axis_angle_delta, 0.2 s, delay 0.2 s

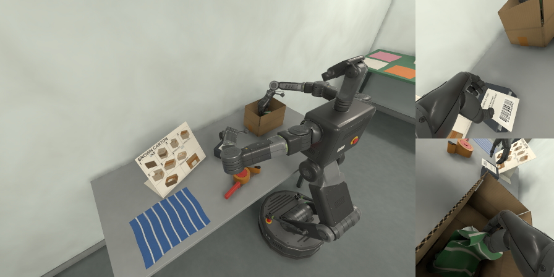R 560 -102 922, 0 -10 -99, 0 99 -10, 0, tips 9 48 120, 19 56 125, 2 59 127, -13 50 122, -27 51 109. L 436 332 932, 8 -3 -100, -94 34 -9, 44, tips 15 -18 124, 21 -77 125, 4 -76 125, -13 -77 121, -28 -79 109. Base. Camera -390 885 1876, 67 -33 -67, -50 -86 -8

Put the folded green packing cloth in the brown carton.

right position: 0.0 0.8 -0.7; rotation: -0.99 0.11 0.05 0.5; thumb: 1.0 2.3 -1.3; index: 0.1 -2.0 -0.9; middle: 0.3 -1.3 -0.6; ring: 0.0 0.0 0.0; little: 0.0 0.0 0.0
left position: 0.0 0.0 0.0; thumb: 0.0 0.0 0.0; index: 0.0 0.0 0.0; middle: 0.0 0.0 0.0; ring: 0.0 0.0 0.0; little: 0.0 0.0 0.0
base: 0.0 0.0 0.0
